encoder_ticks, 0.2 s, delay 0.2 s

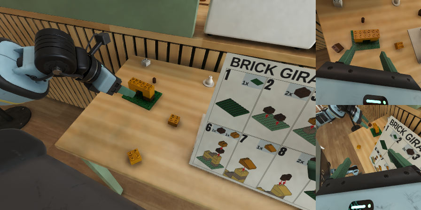R joints 87 38 -14 137 -82 90 8, 382 -115 275, 20 80 -57, 97 -25 -1, 110. L joints 69 67 -29 133 -116 77 30, 491 280 104, 55 -24 -80, -41 -91 0, 72. Torso joints 320. Base. Camera 211 32 436, 59 27 -76, 42 -91 0
3036,2478,1885,3609,1116,3073,2144,110,2829,2806,1723,3566,727,2928,2385,72,320,0,0,2048

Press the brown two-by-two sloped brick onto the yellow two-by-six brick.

3037,2477,1883,3609,1115,3074,2145,110,2825,2808,1724,3567,727,2924,2385,72,320,-14,53,2000
